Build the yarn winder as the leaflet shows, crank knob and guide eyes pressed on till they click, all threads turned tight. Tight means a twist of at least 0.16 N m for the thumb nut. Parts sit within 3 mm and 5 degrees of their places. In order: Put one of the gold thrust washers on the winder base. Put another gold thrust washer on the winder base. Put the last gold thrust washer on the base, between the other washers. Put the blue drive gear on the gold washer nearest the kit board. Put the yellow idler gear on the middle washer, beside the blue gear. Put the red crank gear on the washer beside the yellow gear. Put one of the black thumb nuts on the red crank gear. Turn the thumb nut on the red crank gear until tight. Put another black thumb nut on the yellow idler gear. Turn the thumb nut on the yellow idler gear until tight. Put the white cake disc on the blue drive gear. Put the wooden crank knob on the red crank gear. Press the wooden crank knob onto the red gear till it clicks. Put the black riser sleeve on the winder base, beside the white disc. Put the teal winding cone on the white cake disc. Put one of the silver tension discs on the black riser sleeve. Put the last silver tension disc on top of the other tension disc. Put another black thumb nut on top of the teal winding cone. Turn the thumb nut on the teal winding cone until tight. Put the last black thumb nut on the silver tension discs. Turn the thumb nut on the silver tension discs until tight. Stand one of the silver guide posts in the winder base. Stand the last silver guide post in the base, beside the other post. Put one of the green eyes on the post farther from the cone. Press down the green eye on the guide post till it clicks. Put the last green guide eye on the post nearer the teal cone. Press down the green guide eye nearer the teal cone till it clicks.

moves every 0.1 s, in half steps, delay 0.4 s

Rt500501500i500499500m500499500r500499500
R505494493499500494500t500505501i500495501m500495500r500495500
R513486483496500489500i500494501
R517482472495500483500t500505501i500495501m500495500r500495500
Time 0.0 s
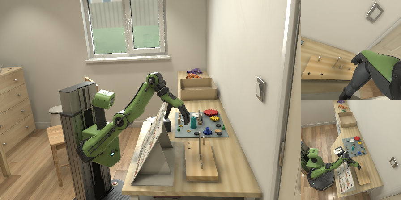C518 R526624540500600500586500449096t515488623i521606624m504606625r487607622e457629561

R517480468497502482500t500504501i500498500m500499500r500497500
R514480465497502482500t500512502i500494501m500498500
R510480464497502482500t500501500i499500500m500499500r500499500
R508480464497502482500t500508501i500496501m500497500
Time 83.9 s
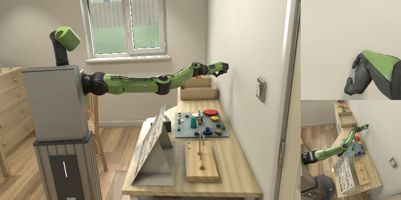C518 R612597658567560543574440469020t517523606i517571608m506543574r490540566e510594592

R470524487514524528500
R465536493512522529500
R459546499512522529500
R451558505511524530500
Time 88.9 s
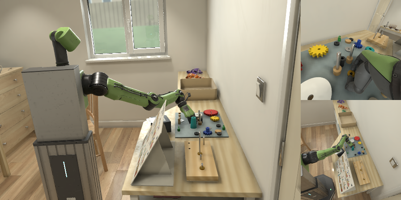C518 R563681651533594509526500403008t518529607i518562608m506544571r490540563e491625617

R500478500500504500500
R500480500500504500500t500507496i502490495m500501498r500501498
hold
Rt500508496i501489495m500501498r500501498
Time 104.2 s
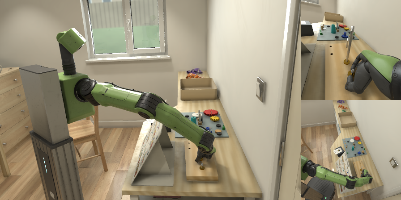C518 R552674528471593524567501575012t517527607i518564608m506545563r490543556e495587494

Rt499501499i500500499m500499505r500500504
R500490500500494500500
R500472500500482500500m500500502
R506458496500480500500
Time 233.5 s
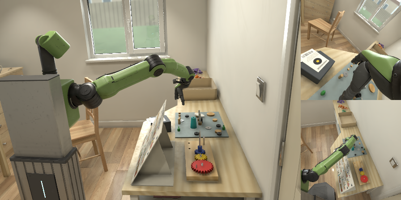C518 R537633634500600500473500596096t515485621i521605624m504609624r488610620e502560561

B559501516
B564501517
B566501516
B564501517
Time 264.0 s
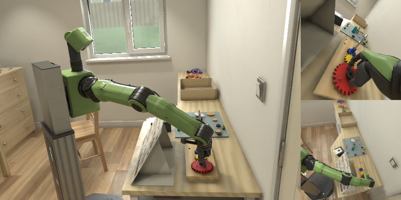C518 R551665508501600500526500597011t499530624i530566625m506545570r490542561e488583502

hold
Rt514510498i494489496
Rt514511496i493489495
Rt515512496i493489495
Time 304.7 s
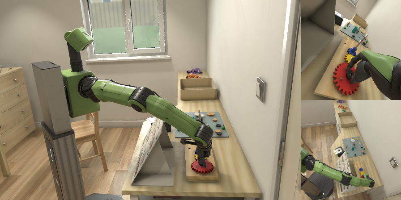C518 R551666508501600500526500597003t502534625i527560625m507544568r490542561e488583502

Rt514516494i495487495
Ri496486495
Rt511518495
Rt505500500i498502500
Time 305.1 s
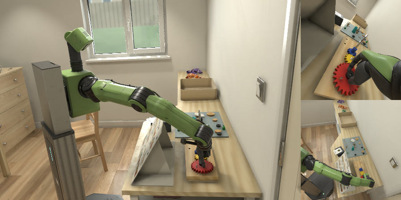C518 R551666508501600500525500597008t506531625i522564626m507544569r490542562e488583502

Rt503497499i499505500
Rt502497499
Rt496498500i504503500
Rt489501500i511499500
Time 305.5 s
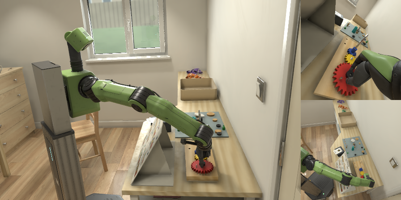C518 R551666508501600500525500597011t514529625i515566625m507544569r490542562e488583502

Rt484506500i515495500
Rt486508500i513492500
Rt494509500i505491499
Rt505512499i497488498
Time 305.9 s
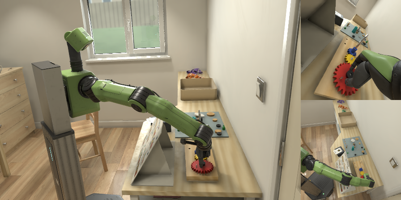C518 R551666508501600500526500597017t514526625i517571626m507544569r490542562e488583502

Rt512515498i493486496
Rt514511499i494489497
Ri494490497
Rt513510498
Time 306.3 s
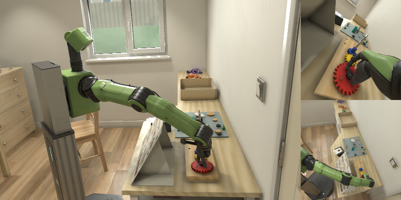C518 R551666508501600500526500597003t499535625i530560625m507544569r490542562e488583502

Rt513511498i494490496
Rt514512497i494489495
Rt514513496i494489495
Rt514514496i494489495
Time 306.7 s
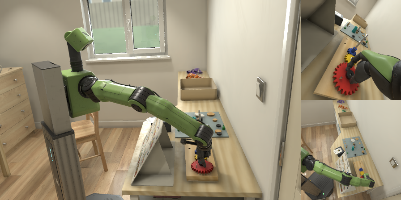C518 R551666508501600500526500597004t502534625i528561626m507544569r490542562e488583502

Rt515514496
Rt515515496i496488496
Rt508499500i497503500
Rt506497500i498505500
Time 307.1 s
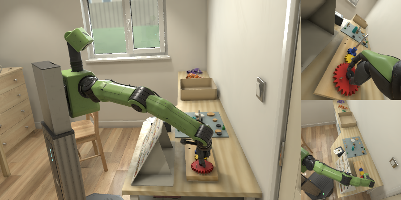C518 R551666508500600500525500597006t503532624i523563625m507544569r490542562e488583502

Rt505496500i499507500
Rt500498500i502504500
Rt495500500i507500500
Rt490504500i511496500
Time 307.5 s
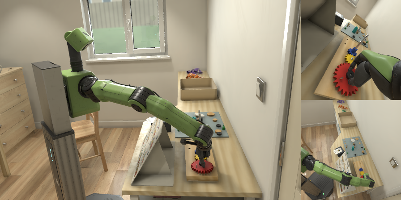C518 R550666508501600500525500597011t507529624i519566625m507544569r490542562e488583502

Rt489507500i511493500
Rt494508500i506493500
Rt502510500i499490499
Rt510514499i493487497
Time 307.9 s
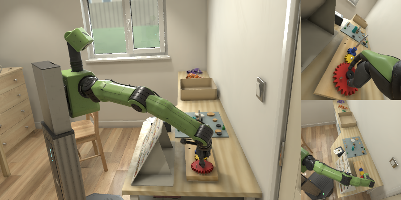C518 R551666508501600500526500597014t505528624i526569625m507544569r490542562e488583502

Rt512516498i492486496
Rt514511499i495491497
Ri495491497
hold
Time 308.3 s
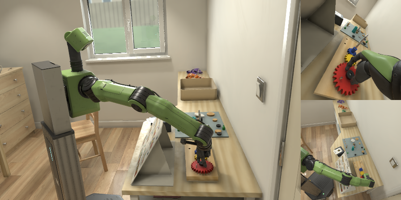C518 R551666508501600500526500597003t499534625i530560625m507544569r490542562e488583502

Rt513511498
Ri495491496
Rt513512497
Rt513513497i495491496
hold
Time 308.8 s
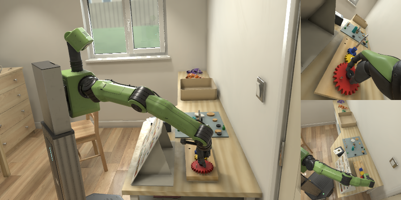C518 R550666507501600500526500597003t501534625i527560625m507544569r490542562e488583502

hold
Rt502499500i500504500
Rt500497500i502507500
hold
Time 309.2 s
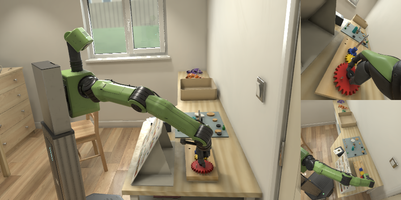C518 R550666508500600500525500597005t503533624i525561625m507544569r490542562e488583502

Rt497500500i503503500
Rt495502500i504499501
Rt495504500i505496500
Rt497505500i503495500
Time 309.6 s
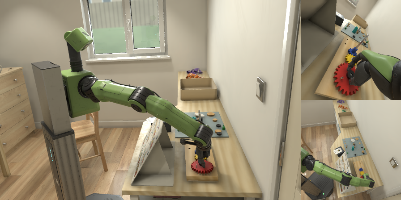C518 R550666508500600500525500597009t503531624i525564625m507544569r490542562e488583502

Rt502507500i499493499
Rt509512499i495489498
Rt513515498i493486496
Rt514511499i494490497
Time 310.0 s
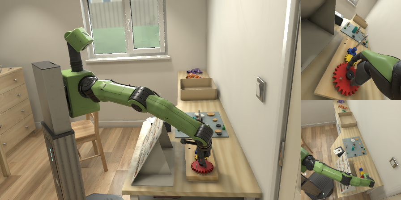C518 R551666508501600500525500597009t499531625i530566626m507544569r490542562e488583502

hold
Ri495491497
Rt514511499
hold
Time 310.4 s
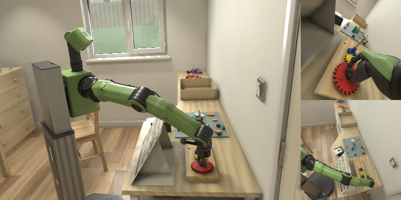C518 R551666507501600500526500597001t500536624i529559625m507544569r490542562e488583502

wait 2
Ri495491497
Ri495491496
Rt502501500i500502500
Rt500499500i503504500
Rt499498500i504505500
Rt499499500i503503500
Rt499501500i503501500
Rt498502500i502499500
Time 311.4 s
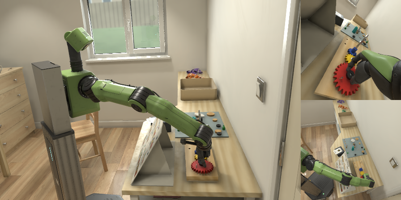C518 R550666508500600500525500597004t500533624i526561625m507544569r490542562e488583502

Ri502498500
Rt501504500i499496500
Rt507509500i496491499
Rt512514499i493487497
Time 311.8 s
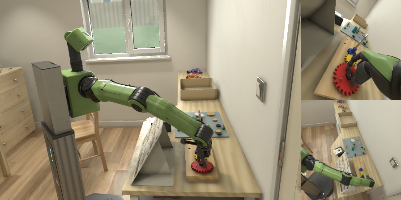C518 R551666508501600500525500597008t498532625i530565625m507544569r490542562e488583502

Rt513515498i493487496
Rt514510499i494491496
hold
hold
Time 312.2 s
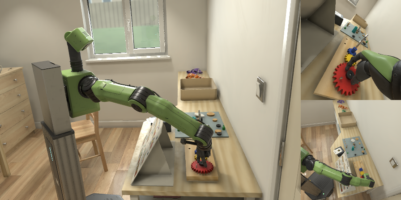C518 R551666508501600500526500597003t498534625i530560625m507544569r490542562e488583502

Ri496491497
hold
Rt514511499
hold
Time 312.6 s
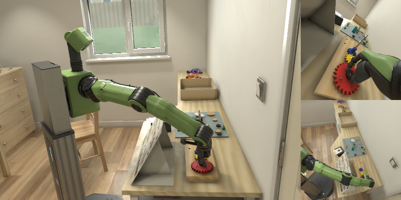C518 R551666508501600500525500597002t500535624i528559625m507544569r490542562e488583502

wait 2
Rt508510499i497493497
Rt502503500i501500499
Rt499498500i504505500
Rt501496501i502506501
Rt506494501i496508501
Rt512493500i490507500
Rt514495500i487506500
Rt499501500i501499500
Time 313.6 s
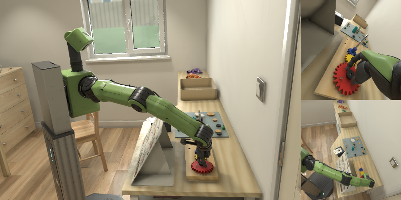C518 R551666508500600500525500597006t498533624i530564625m507544569r490542562e488583502

Rt502498500i498499500m500499503r500499502
Rt505497499i496499500m500499505r500498504
Ri494501500
Rt505507500i496497500
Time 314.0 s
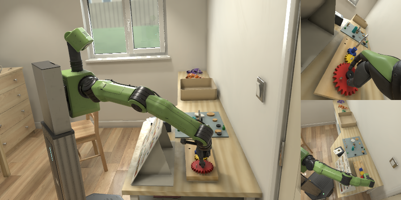C518 R551666508501600500526500597016t511527625i519571625m507544569r490542562e488583502

Rt501505500i498496500r500500501
Rt501505500i499495500
Ri500497499
Rt501509498i501491498m500500499r500500498
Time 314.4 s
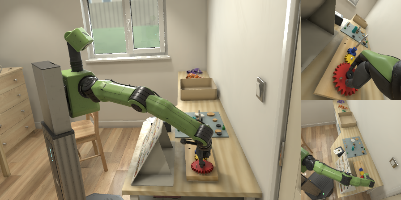C518 R551666508501600500526500597016t515526624i516569626m507543574r490540566e488583502

Rt501514496i502487496m500500497r500500497
Rt501516495i502486496r500500497
Ri502485496m500500497r500500497
Rm500500497r500500497
Rt500510497i501490497m500500497r500500497
Rt500507499i501493499m500500497r500500497
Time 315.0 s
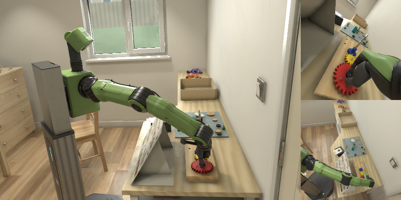C518 R551666508501600500526500597012t515529625i515567625m507543573r490540564e488583502

Rm500500497r500501498
Rm500500497
Rt500508498m500501498r500501499
hold
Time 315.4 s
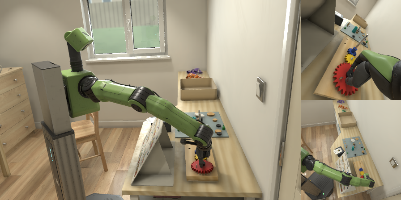C518 R551666508501600500526500597011t515529624i515567625m507544568r490540560e488583502

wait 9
Rt501508498m500500501r500500501
Rt500496500i500504500m500500502r500500502
Rt498495500i502505500m500500503r500499503
Rt492497500i507503500m500500503
Rt487502500i513498500m500500503r500500502
Rt485507500i515493500r500500502
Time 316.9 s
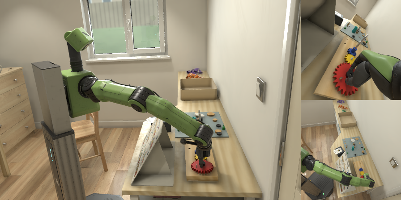C518 R551666508501600500526500597012t515529625i516567626m507545565r490541558e488583502

Rt490509500i510492500
Rt499511500i501490499m500500501
Rt508514499i494487497m500500501r500500501
Rt512515499i491485496
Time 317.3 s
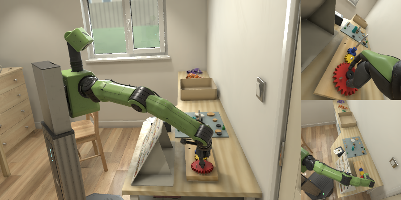C518 R551666508501600500526500597017t507525625i523570626m507544569r490541561e488583502

Rt513510499i494491497m500500501r500500501
Rt513509499
Rt513510498i494491496r500500501
Rt514511497i494492496m500500501
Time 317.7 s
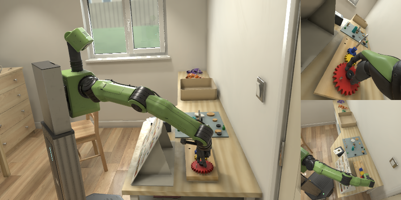C518 R551666507501600500526500597002t500534625i530559625m507544570r490540563e488583502

Rt514512496i493491496
Rt515513496i493491496
Ri493490496
Rt515514496i494490496
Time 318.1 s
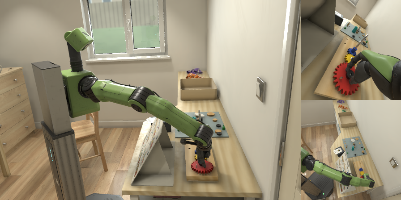C518 R550666508500600500525500597004t503533625i528559625m507544571r490540564e488583502

hold
Rt509498500i495506501
Rt508495500i496509501
Rt505495500i497509501
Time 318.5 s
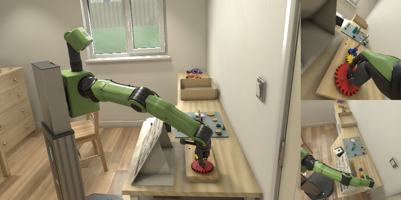C518 R550666508500600500525500597007t506531624i521562625m507544572r490541564e488583502

R506500499t496496500i504504500
Rt488501500i511499500
Rt484506500i516494500
Rt485508500i514492500
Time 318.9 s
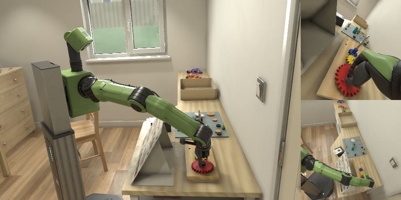C518 R550666508501600500525500597015t516527625i515569626m507544572r490541564e488583502

Rt494510500i506491499
Rt505513500i497488498
Rt512515499i492485496
Rt515511500i493489497
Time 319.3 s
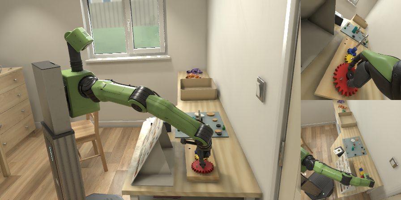C518 R551666508501600500525500597015t505526625i526569626m507544572r490541564e488583502

hold
Ri494492497
Rt513510498
hold
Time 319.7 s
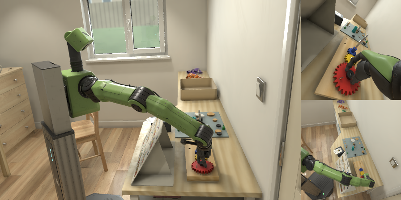C518 R551666507501600500526500597001t499534625i530557625m507544572r490541564e488583502

Rt514511497i495492496
Rt515512497i495492496
Ri495492496
Rt512513497i496492497
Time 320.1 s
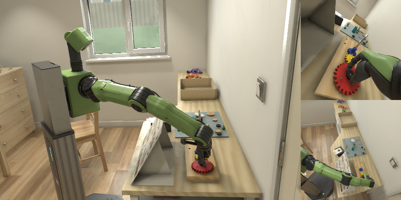C518 R551666507501600500525500597003t501533625i527558626m507544572r490541564e488583502

Rt501499500i499506501
Rt499496500i500508501
Rt498495500i501510501
Rt497497500i503505500
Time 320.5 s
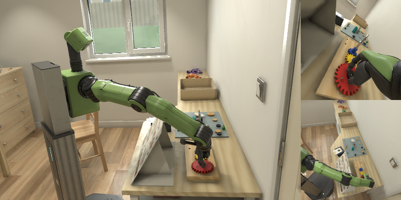C518 R550666507500600500525500597006t507531625i524559625m507544572r490541564e488583502

Rt495501500i505501500
Rt493504500i507496500
Rt492506500i507494500
Rt497507500i504494500
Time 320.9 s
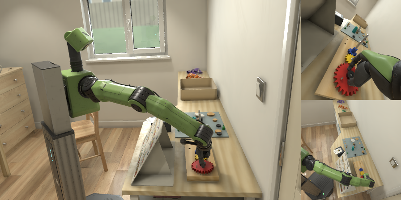C518 R551666508501600500525500597013t506527625i524567626m507544572r490541564e488583502

Rt504510500i498491499
Rt511514499i493487497
Rt513516498i492486495
Rt514509500i495492497
